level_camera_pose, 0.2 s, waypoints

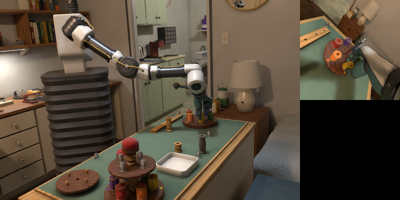R 222 412 1288, 1 100 0, 45 -1 89, 22, tips 15 29 124, 24 64 125, 6 67 125, -10 43 56, -22 41 51. Base. Camera 479, -2 24 97, 100 7 0
R555603572501600500545499589022t500500500i500500500m500500500r500500500l500500500 B500500500

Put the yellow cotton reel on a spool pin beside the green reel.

R555603572501600500545499589024t500498500i500502500m501502500r500499500l500500501 B500500501
